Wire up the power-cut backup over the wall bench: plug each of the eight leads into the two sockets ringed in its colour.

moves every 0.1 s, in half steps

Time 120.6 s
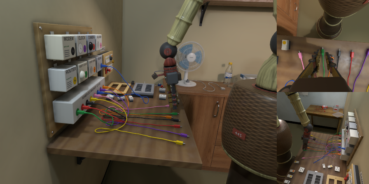C518 R548587470519598500503500400018e583428455

R498500499
R493508500502502501500
R491516498
R494520498
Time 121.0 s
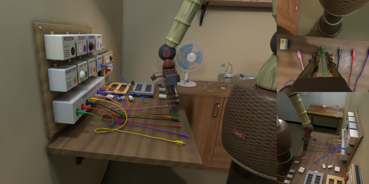C518 R546590470519598501502500400018e581429455

R498524499
R501526498499500502500
R504522498
R503514500
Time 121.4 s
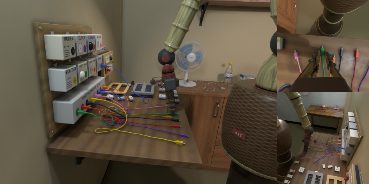C518 R546595470519598500502500400018e578433456

R503506500
hold
hold
R503498500500500500482
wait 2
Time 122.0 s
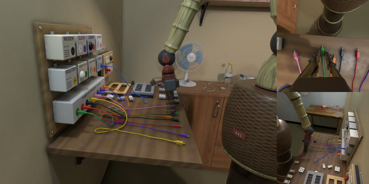C518 R546596470519598500502500400018e578434456

hold
hold
hold
hold
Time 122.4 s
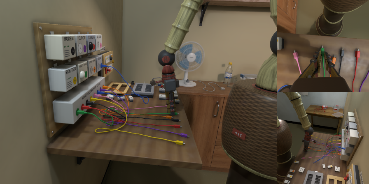C518 R546596470519598500502500400011e578434456

hold
hold
hold
R501478498
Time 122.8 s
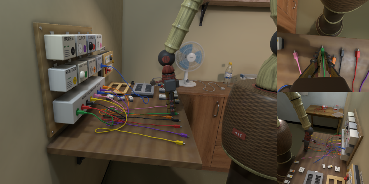C518 R546596470519598500502500400011e578434456

R498456499
R494426498
R488404496
R473384492500490500500
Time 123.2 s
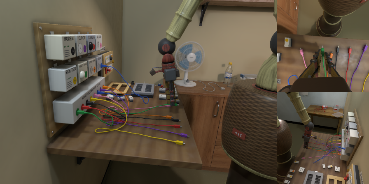C518 R544580469518598501502500400011e585425454

R458374489501478498500
R446378485500458497500
R439390482500440497500
R436408479498426499500
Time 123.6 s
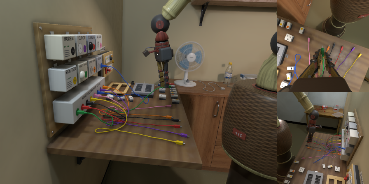C518 R532556466517598507535500406011e593415447

R437424478498418499500
R440438477500414500500
R442446477500414500500
R446454475499414502500
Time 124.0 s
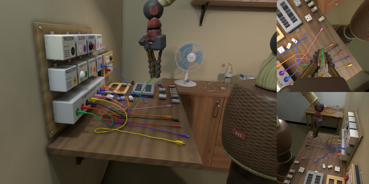C518 R521545462512598515578500438011e594412442

R446460475497414500500
R446468475497414500500
R445470474499414502500
R448476473500412500500
